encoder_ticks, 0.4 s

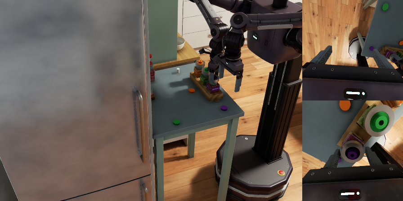R joints 114 28 -119 128 -64 7 60, 345 -90 996, 0 0 -100, -81 -58 0, 68. L joints 145 33 -134 100 -75 41 145, 488 217 1195, 0 0 -100, 0 -100 0, 110. Torso joints 800. Base. Camera 1314 1222 2058, -32 -73 -60, -91 42 -3
3345,2364,696,3500,1321,2123,2734,68,3694,2422,525,3184,1198,2518,3697,110,800,0,0,2048

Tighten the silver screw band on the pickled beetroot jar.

3390,2341,649,3503,1373,2141,2183,68,3694,2423,525,3185,1199,2517,3698,110,801,0,0,2048
